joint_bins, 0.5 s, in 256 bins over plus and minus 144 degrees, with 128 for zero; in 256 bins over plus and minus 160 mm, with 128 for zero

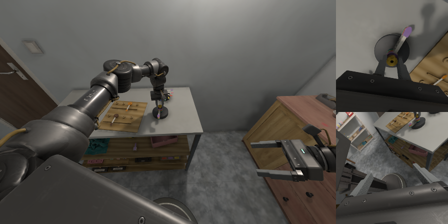R joints 52 65 -39 131 -62 28 -95, 381 -203 247, -6 83 -56, 97 -9 -24, 110. L joints 90 19 -108 47 -77 12 150, 663 296 82, 0 0 -100, -51 86 0, 28. Torso joints 752. Camera 126 29 630, 65 25 -72, 36 -93 0

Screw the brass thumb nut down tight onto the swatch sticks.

128 128 128 128 128 128 128 255 132 127 115 133 136 137 83 52 128
